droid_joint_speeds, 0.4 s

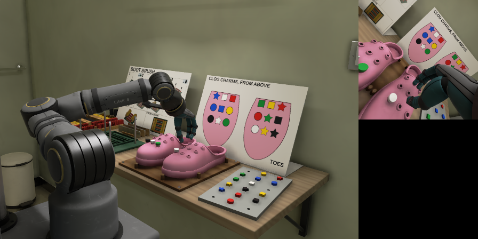R joints -87 86 -106 119 104 67 -38, 499 135 116, 11 0 -99, 99 3 11, 26, tips 12 19 105, 20 58 105, 6 58 105. Torso joints 531. Base. Camera -238 -530 420, 71 67 -24, 69 -72 3

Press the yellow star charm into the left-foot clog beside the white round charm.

[0.67, -0.21, 0.25, -0.03, 0.24, 0.26, -0.91, 0.69, 0.000, 0.003, -0.001, 0.000, 0.000, 0.000, 0.000, 0.000, 0.000, -0.002, 0.000, 0.000, 0.000]
